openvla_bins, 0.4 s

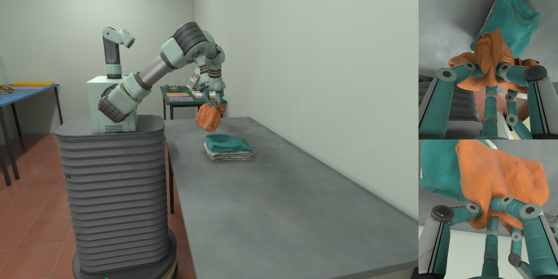R 32 -164 1203, 5 81 58, -25 -55 80, 10, tips 0 -12 143, 14 2 144, -5 11 143. L 13 -187 1271, 18 98 11, 95 -15 -27, 11, tips 0 14 144, 8 -7 142, -15 -3 144. Base. Camera 473, 2 -95 -32

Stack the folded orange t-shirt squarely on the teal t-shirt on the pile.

128 128 128 128 128 128 14 128 128 128 128 128 128 128 128 128 128 128 128 128 128 128 12 128 128 128 128 128 128 128 128 128 127 73 128
